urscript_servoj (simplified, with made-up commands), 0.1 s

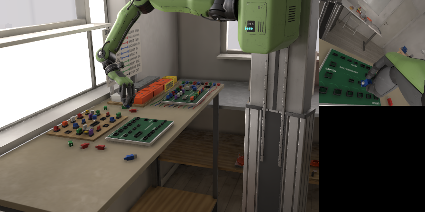R joints -60 108 78 59 31, 353 -444 115, 14 13 -98, 5 99 14, 1, tips 15 37 124, 25 58 125, 6 47 123, -10 43 56. Torso joints 845. Base. Camera 1311 617 545, -70 -65 -30, -67 74 -4
servoj([-1.0438, 1.8846, 1.3695, 1.0298, 0.5476])
rq_move(252)
set_thumb([0.015, 0.037, 0.124])
set_index([0.025, 0.058, 0.125])
set_middle([0.006, 0.047, 0.123])
set_ring([-0.010, 0.043, 0.056])
set_torso([0.845])
set_base([0.000, 0.000, 0.0000])

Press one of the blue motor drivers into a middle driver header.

servoj([-1.0470, 1.8848, 1.3677, 1.0292, 0.5453])
rq_move(255)
set_thumb([0.019, 0.051, 0.119])
set_index([0.021, 0.043, 0.119])
set_middle([0.006, 0.046, 0.122])
set_ring([-0.010, 0.043, 0.055])
set_torso([0.816])
set_base([0.000, 0.000, -0.0001])
